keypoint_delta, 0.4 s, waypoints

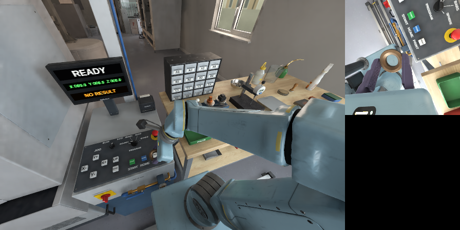R -61 392 223, -50 86 -4, -7 0 100, 44. Base. Camera 635, 0 70 72, 100 0 0

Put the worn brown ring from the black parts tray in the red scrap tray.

R501500500499499510500499491 B499386500
